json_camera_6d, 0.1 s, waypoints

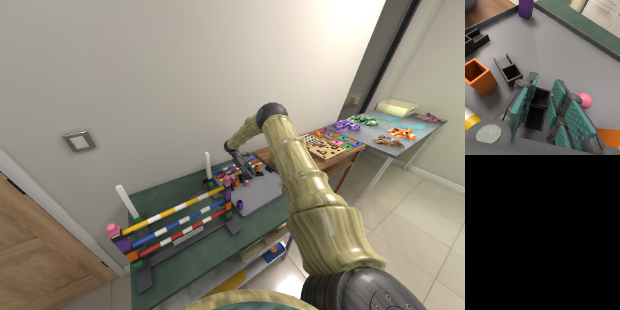R 119 129 1043, 58 81 7, -57 47 -67, 26. Base. Camera 744, 0 -82 -57
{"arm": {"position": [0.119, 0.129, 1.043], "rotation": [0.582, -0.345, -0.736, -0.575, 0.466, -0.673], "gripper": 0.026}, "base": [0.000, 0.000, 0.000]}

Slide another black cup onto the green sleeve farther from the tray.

{"arm": {"position": [0.113, 0.096, 1.010], "rotation": [0.584, -0.342, -0.737, -0.573, 0.470, -0.672], "gripper": 0.020}, "base": [0.000, 0.000, 0.000]}
